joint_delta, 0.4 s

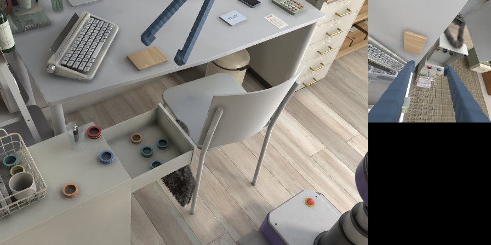R joints -5 69 71 56 69 44, 794 384 109, -23 76 -61, -96 -28 2, 126. Torso joints 222. Camera -61 994 918, 50 -44 -75, -56 -82 11

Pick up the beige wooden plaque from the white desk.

R567568484640505445499
